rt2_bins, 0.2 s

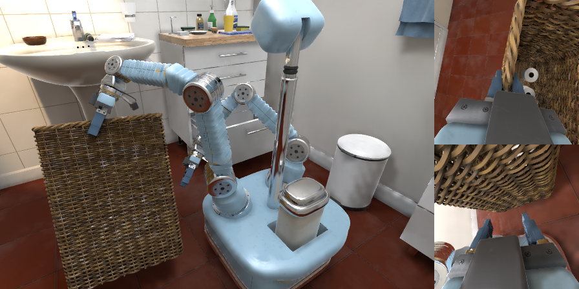R 276 267 301, -51 69 -51, 67 -6 -74, 66. L 254 571 656, -28 59 -76, 92 -6 -39, 21. Camera -563 576 1001, 75 -44 -49, -51 -86 -1

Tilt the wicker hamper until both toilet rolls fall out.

0 128 132 129 129 127 128 76 128 128 128 128 128 129 255
